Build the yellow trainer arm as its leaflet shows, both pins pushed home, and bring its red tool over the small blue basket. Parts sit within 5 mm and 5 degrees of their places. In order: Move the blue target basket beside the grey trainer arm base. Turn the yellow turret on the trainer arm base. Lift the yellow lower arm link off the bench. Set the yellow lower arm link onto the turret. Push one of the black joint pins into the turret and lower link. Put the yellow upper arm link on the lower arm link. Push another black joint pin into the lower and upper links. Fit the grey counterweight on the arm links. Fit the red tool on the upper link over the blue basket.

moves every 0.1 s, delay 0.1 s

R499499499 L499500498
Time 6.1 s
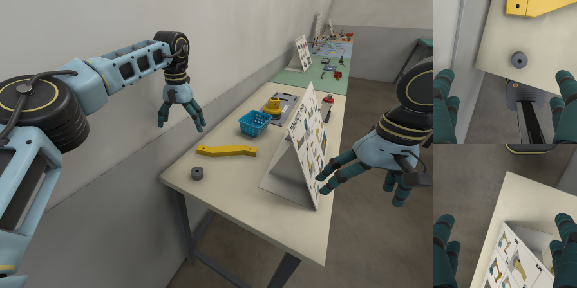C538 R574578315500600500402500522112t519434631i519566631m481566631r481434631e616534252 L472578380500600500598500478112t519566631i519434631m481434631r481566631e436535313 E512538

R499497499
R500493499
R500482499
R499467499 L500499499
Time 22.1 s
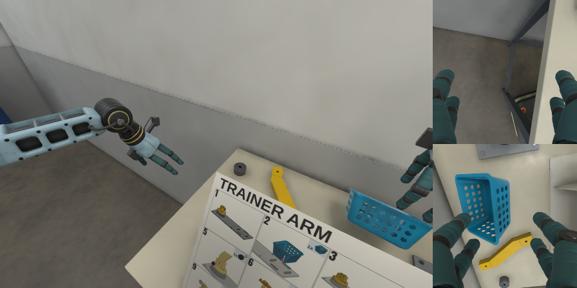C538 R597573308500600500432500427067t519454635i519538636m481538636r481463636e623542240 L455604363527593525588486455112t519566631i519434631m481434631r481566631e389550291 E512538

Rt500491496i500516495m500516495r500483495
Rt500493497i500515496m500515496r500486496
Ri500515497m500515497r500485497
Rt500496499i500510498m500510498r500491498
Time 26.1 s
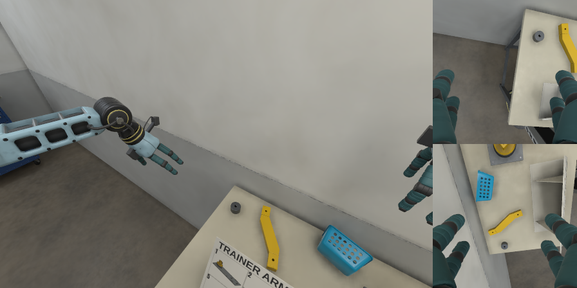C538 R597573308500600500432500427092t519446631i519554631m481554631r481447631e623542240 L455604363527593525588486455112t519566631i519434631m481434631r481566631e389550291 E512538

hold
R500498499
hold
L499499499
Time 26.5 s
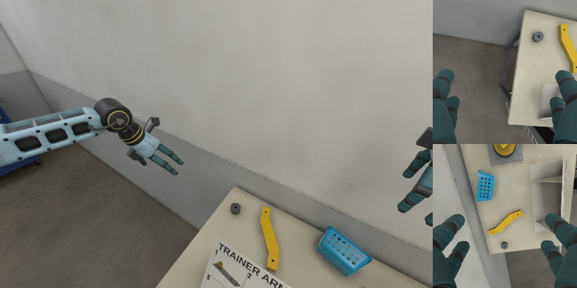C538 R597572308500600500432500427092t519446631i519554631m481554631r481447631e623542240 L455604363527593525588486455112t519566631i519434631m481434631r481566631e389549291 E512538

hold
Rt500494500i500506500m500506500r500494500
R500499498500503500500t500482497i500518497m500518497r500482497
R500500499501508501500t500471489i500529489m500529489r500471489
R500499499502518501500t500470485i500531485m500531485r500468485
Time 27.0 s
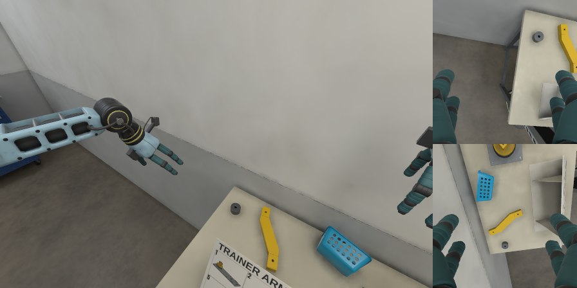C538 R597572308500600500429500430112t519429628i519569629m481569629r481432628e623542240 L455604363527593525588486455112t519566631i519434631m481434631r481566631e389549291 E512538

R500499498503528502500
R501498498503538503500t500490493
R502498497503544504500i500505496m500505496
R503498497503547504500
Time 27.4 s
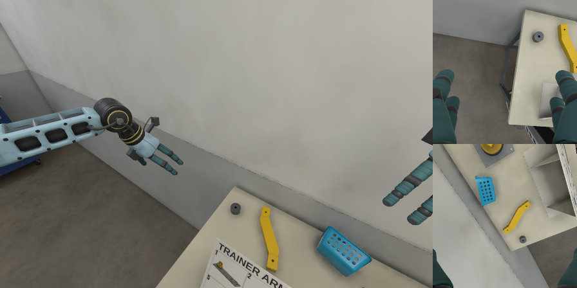C538 R597572308497600504406499465112t519409616i519590617m481590617r481410616e624543238 L455604363527593525588486455112t519566631i519434631m481434631r481566631e389549291 E512538

R503498498502548505500e502500492
R504498498502548506500
R505498498501548506500
R505499498501548506500
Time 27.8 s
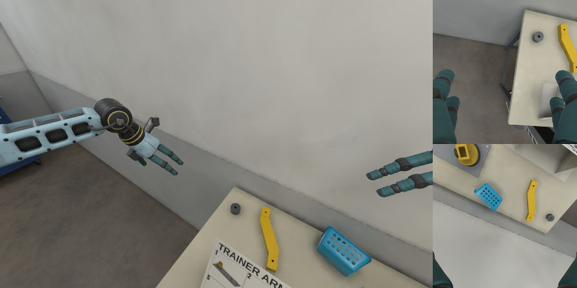C538 R598572308495599509403493525112t519409616i519591616m481591616r481409616e625544234 L455605363527593525588486455112t519566631i519434631m481434631r481566631e389550291 E512538

R506500498500548506500
R506501499500548506500
R507501499499548507500
R507503499499548507500e500499496
